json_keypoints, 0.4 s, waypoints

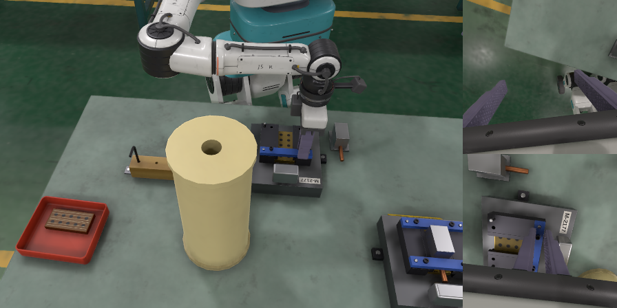R 438 -114 89, 0 0 -100, 90 -43 0, 16. L 397 362 294, 0 0 -100, 0 -100 0, 128. Base. Camera 952 -484 790, -61 22 -76, 34 94 0
{"right": {"points": [438.9, -114.5, 209.3, 422.1, -106.5, 89.3, 454.9, -122.0, 89.2]}, "left": {"points": [397.2, 362.3, 413.8, 397.4, 288.3, 293.8, 397.2, 436.3, 293.8]}, "base": [0.0, 0.0, 0.000]}

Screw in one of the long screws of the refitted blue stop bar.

{"right": {"points": [418.7, -111.9, 207.7, 402.9, -103.9, 87.7, 434.8, -119.1, 87.7]}, "left": {"points": [397.6, 362.5, 413.5, 397.8, 288.5, 293.5, 397.6, 436.5, 293.5]}, "base": [0.4, 0.0, 0.001]}
